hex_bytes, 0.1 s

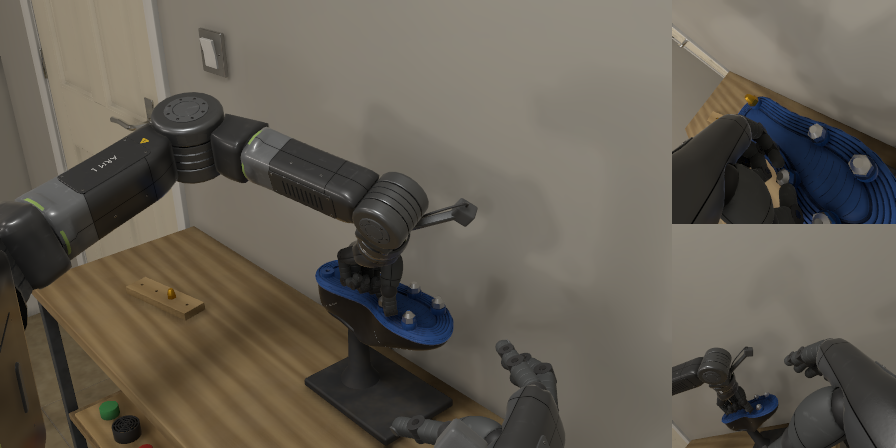R 83 429 560, -44 22 87, 84 -25 48, 96, tips 15 -12 123, 21 106 124, 4 106 125, -13 107 122, -28 104 102. L 33 582 955, 0 100 0, 23 0 -97, 9, tips 18 -30 106, 18 -64 107, 6 -44 74, -10 -40 66, -21 -39 60. Base. Camera 785, -2 43 90, 100 6 0

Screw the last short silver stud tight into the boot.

8008008008008008000008008008008008008008008008008008008008008008007FC8078067F27F8816EF980081F8017E97DA801800800800800800800800800800800800800
